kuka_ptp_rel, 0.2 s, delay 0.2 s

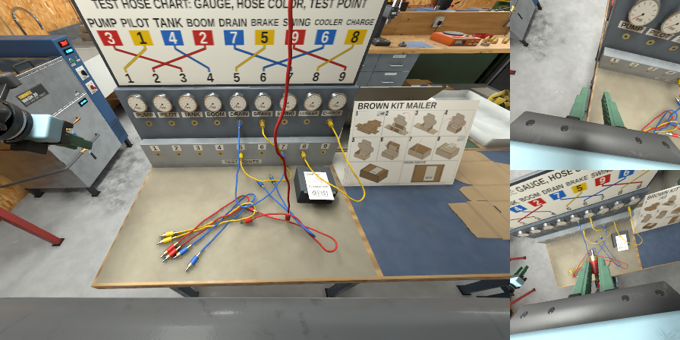R joints 152 3 -83 51 -74 112 -126, 476 -35 595, 34 0 -94, -1 -100 -1, 14. L joints 126 82 -100 114 -103 69 -145, 500 440 259, 57 1 -82, 0 -100 -1, 27. Torso joints 477. Base. Head 0 47. Camera 143 0 548, 68 0 -73, 0 -100 0

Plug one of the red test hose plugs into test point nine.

R: PTP_REL {A1 0.15, A2 -0.35, A3 -0.07, A4 -0.96, A5 -0.12, A6 0.19, A7 -0.61}
R: GRIP(0.4)
L: PTP_REL {A1 0.00, A2 -0.05, A3 -0.01, A4 -0.03, A5 -0.01, A6 0.00, A7 0.02}
